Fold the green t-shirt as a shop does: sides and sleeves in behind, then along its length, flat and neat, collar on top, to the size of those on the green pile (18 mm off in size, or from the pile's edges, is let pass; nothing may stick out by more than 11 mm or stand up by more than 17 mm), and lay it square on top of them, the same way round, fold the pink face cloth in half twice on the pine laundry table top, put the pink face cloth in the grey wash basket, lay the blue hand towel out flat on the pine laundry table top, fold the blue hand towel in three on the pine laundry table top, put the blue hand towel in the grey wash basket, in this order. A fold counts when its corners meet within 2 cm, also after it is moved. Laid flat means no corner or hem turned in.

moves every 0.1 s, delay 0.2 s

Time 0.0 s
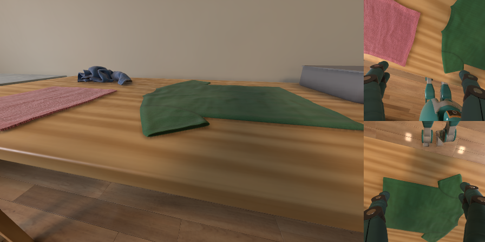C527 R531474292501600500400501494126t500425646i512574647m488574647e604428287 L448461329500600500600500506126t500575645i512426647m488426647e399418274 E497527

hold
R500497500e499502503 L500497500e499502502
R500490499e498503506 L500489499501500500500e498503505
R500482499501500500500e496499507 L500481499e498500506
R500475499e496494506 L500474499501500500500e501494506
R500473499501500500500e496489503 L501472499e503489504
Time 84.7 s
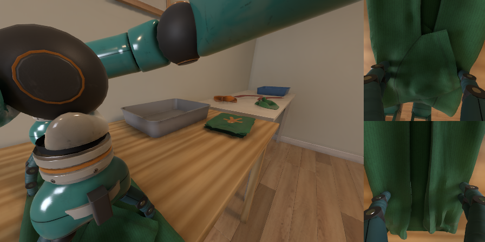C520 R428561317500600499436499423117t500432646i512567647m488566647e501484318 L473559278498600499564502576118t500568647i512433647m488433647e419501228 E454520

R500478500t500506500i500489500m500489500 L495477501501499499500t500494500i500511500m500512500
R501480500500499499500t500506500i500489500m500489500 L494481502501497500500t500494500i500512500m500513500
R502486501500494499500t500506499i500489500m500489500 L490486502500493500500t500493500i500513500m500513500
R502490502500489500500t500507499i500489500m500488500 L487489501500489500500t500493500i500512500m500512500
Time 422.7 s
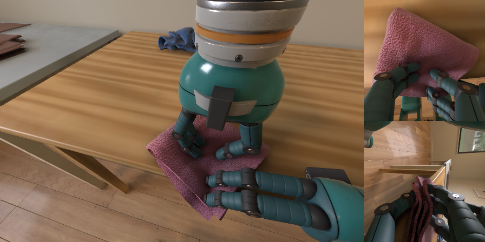C549 R513551258410538523463407509008t500482646i512507648m488509648e624484233 L512547275505600499593495464020t500519645i512482647m488482647e460440304 E514549

Rt500517493i500487494m500485494 Li500500499
Lm500499500
hold
L500498500500500499500t500499500
L499493500500500498500i500500501
L498488501499500497500
L497485502499500497500
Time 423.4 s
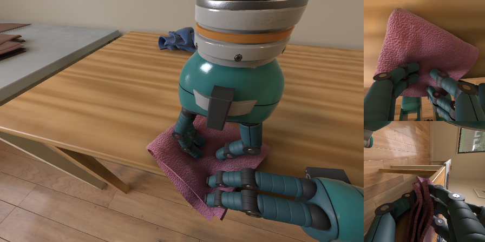C549 R513551258410538523464407509007t500483646i512507648m488508648e624484233 L512545275506600499593494464020t500519645i512482646m488482647e459439304 E514549

L495482503499500496500t500501500
Rm500487494 L493480504499499495500
R500499500 L490480506498497496500
R500495500 L488482507498495498500
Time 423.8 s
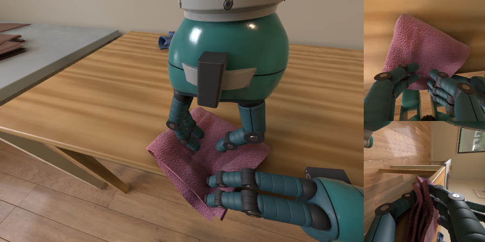C549 R513551258410538523464407509007t500483646i512507648m488508648e624484233 L510538276513599497593487464020t500519645i512482647m488482647e450434305 E514549

R501492502 L484483509498494499500e473485496
R501489503 L481483511499494499500
R500486504 L478485512499494499500
R500485506 L475487513498494499500
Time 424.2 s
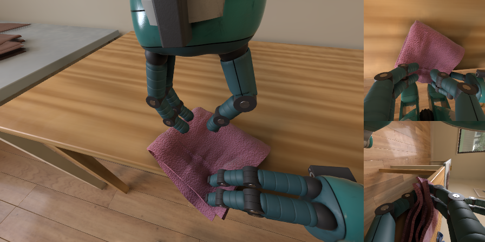C549 R513549259410538523463407509007t500484646i512507648m488508648e625481232 L504531279515599496595484471021t500520645i512482647m488482647e437428303 E514549

R500482508 L473487514498494499500
R501480509 L472488514498494499500
R501478510 L472489514498494499500
R501477512500501500500 L473490514499493499500e463495485
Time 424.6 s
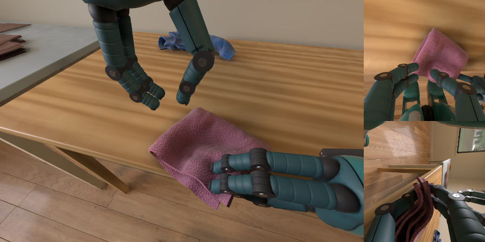C549 R513542261410538523463407509007t500484646i512507648m488508648e626476233 L493525285518598495596482481021t500520645i512482647m488482647e419426299 E514549

R502475515500502500500 L472491514499493499500
R503474516500503500500e502480501 L473491512498494500500
R503473518500503500500e502479501 L473491511499494501500
R503473518500503500500e501478502 L474492511500494502500
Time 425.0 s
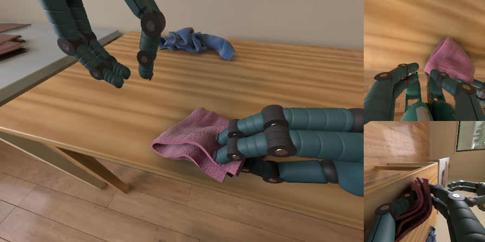C549 R514530268411538525463408511007t500484646i512507648m488508648e627467233 L479520292520598495598480492021t500520645i512482647m488482647e403425292 E514549

R504474519500503500500 L474493511499494503500
R505475519500503500500 L474494511499494503500
R505474520501503500500 L474494510500495502500
R504475519500503499500 L475495509500495502500
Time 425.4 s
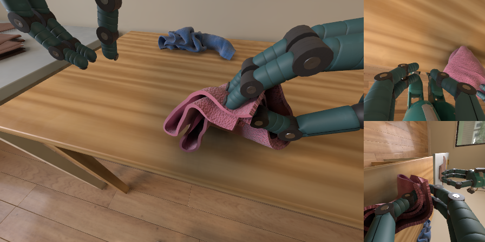C549 R516518277413539529463408513007t500484646i512507648m488508648e627457234 L467516297517598495599483501021t500520645i512482647m488482647e392426285 E514549

R505476519499504499500 L478496508500495502500e487500487
R505476519500505499500 L482497507500496502500
R505476520500505499500e498481498 L486498505500497502500
R506478519499505499500e495476501 L489500503
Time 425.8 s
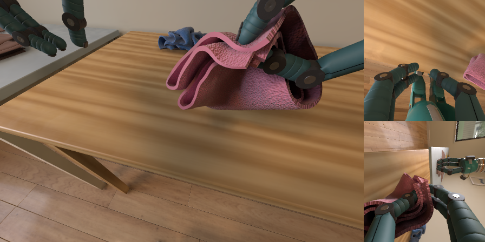C549 R518509284415540533463408515007t500484646i512507648m488508648e626447234 L458515300515599497599485508021t500520645i512482647m488482647e385427278 E514549

R505476520500505499500e493472501 L494499502500499501500
R505477521500505498500e491471501
R505479520499505498500e489472502
R506480521499505499500
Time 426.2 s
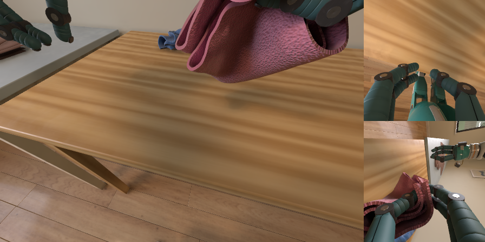C549 R520498293418542540462409518007t500484646i512507648m488508647e623435235 L454514301514599497599487510021t500520645i512482647m488482647e383427277 E514549

R506480521499505499500
R506481521499506498500 L500500500
R506482520499506498500
R506485518498506499500
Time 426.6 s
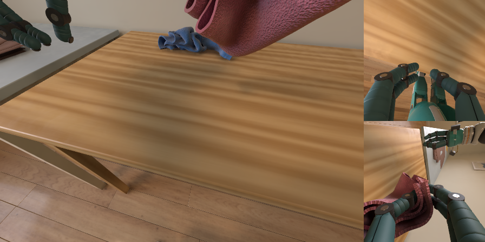C549 R523490302423545545461411522007t500484646i512507648m488508647e618425235 L454514301513599497599487510021t500520645i512482647m488482647e383427277 E514549

R506487517499505499500
R505488516499504498500
R505490514499504498500
R504491512499504499500
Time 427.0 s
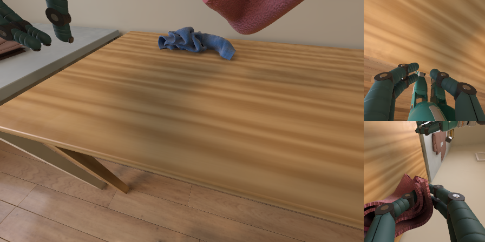C549 R525484311428547551461412527006t500484646i512507648m488508647e612415236 L454514301513599497599487510021t500520645i512482647m488482647e383427277 E514549

R504493511499504499500
R504493509500503499500
R503495507500502500500
R502496506500502500500
